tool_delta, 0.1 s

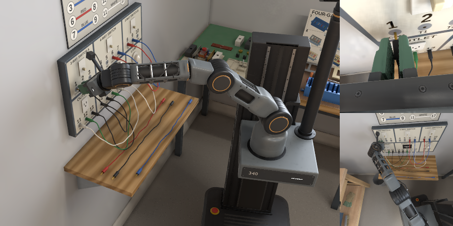R -285 873 1255, -76 54 37, 44 1 90, 11. Base. Camera 1213, 2 62 79, 100 -3 0

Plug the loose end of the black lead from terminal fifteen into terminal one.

R502500504500500500489 B500500500
